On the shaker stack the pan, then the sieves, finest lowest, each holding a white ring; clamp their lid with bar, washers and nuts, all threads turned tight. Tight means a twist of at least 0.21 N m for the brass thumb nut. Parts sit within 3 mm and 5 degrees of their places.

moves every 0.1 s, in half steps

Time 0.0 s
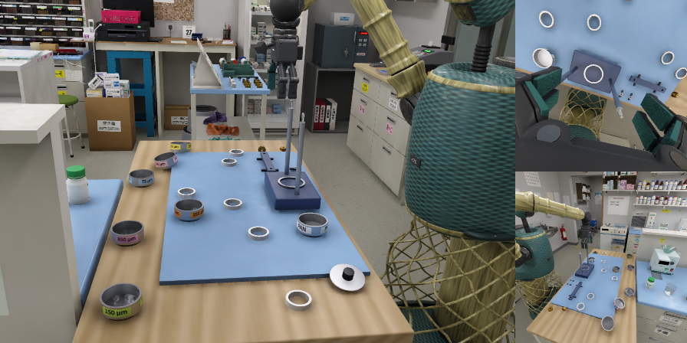C522 R516566560500600500481500598112e575482662

hold
B500500502
B500500508
B500500516
B500500524
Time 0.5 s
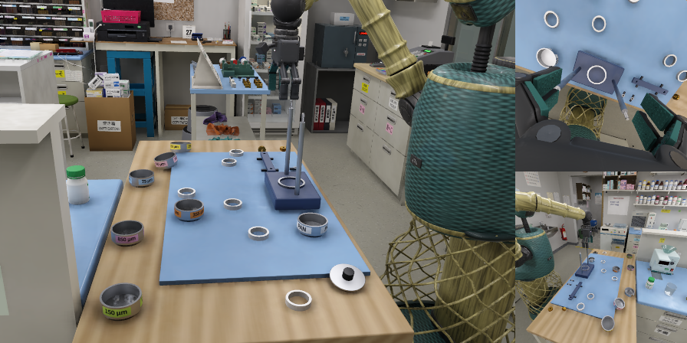C522 R517566555500600500478500598112e573482660

R501500496 B500500532
B500500540
B500500547
B500500553
R501500498 B500500559
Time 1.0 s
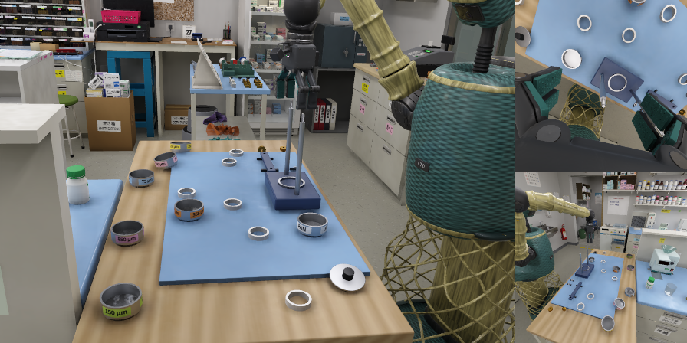C522 R525566529500600500462500592112e563482643

B500500564
R501500496 B500500570
B500500574
B500500578
B500500580
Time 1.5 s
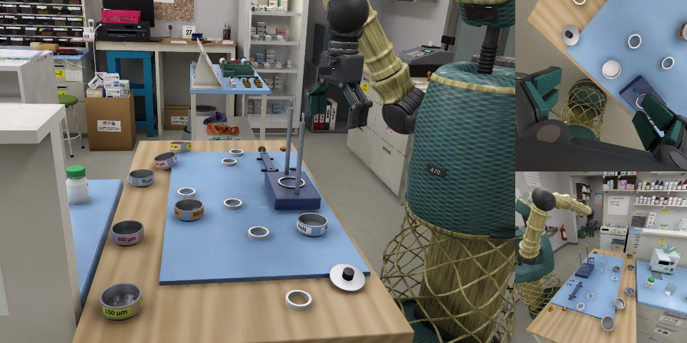C522 R546566491500600501438500579112e552482612

B500500582
B500500584
B500500584
B500500583
B500500582
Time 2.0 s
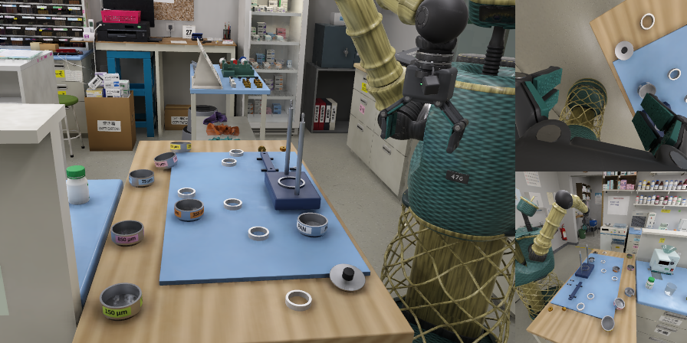C522 R582566456500600501417500556112e550482573

B500500580
B500500578
B500500575
B500500571
B500500565
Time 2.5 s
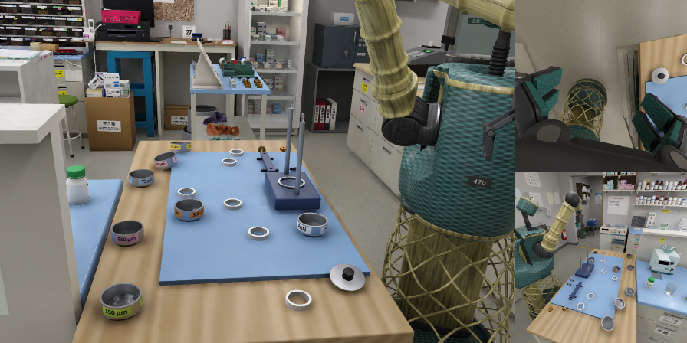C522 R622566436500600501405500530112e559482538

B500500559
B500500554
B500500548
B500500540
R497500501 B500500532
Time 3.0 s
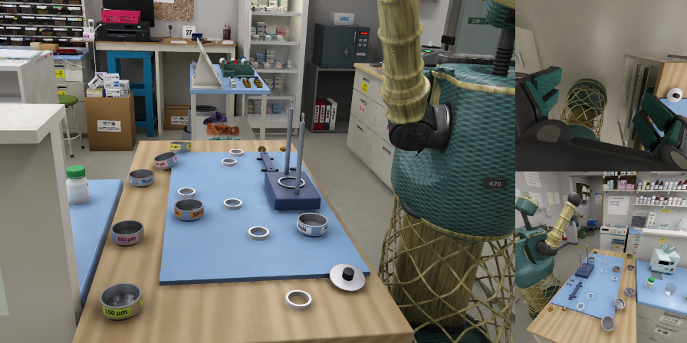C522 R650567429500600500401499513112e570482517

B500500525
B500500518
R497500501 B500500510
B503500503
B511500500
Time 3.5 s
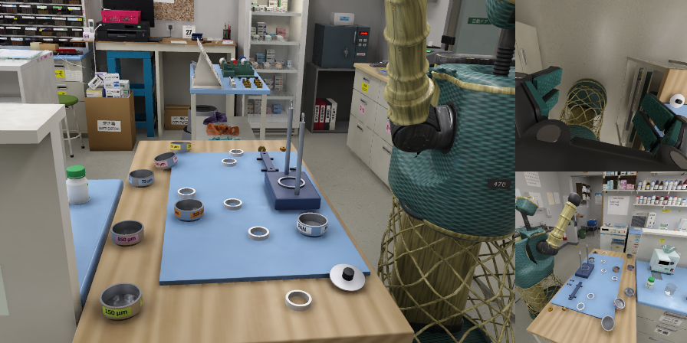C522 R656566428500600500400500508112e574482511

R501500498 B523500499
B535500499
B546500499
B554500500
B561500500
